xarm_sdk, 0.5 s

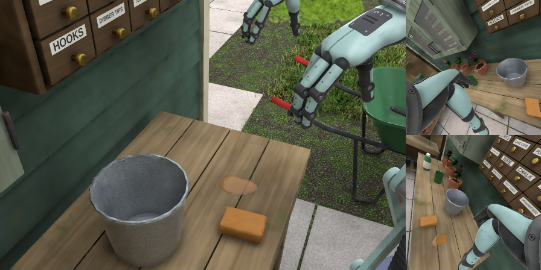R 425 -312 394, 0 0 -100, 100 0 0, 96, tips 15 -12 123, 21 106 124, 4 106 125, -13 107 122. L 549 58 460, 0 0 -100, -100 0 0, 96, tips 15 12 123, 21 -106 124, 4 -106 125, -13 -107 122. Camera 884 421 750, -29 -74 -60, -93 36 0
right.set_servo_cartesian([425.2, -311.8, 394.4, 179.8, -0.1, 89.9])
right.set_gripper_position(850)
right.move_thumb(14.9, -12.0, 123.1)
right.move_index(21.1, 105.6, 124.2)
right.move_middle(3.9, 106.3, 125.3)
right.move_ring(-12.6, 106.7, 121.6)
left.set_servo_cartesian([549.1, 58.2, 459.5, -180.0, 0.2, -89.8])
left.set_gripper_position(850)
left.move_thumb(15.1, 12.0, 123.1)
left.move_index(21.1, -105.6, 124.2)
left.move_middle(4.0, -106.2, 125.3)
left.move_ring(-12.5, -106.9, 121.5)

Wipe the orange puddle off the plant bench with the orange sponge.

right.set_servo_cartesian([439.2, -359.5, 377.1, 178.4, -4.0, 88.5])
left.set_servo_cartesian([548.9, 57.6, 459.7, -179.9, 0.2, -89.8])
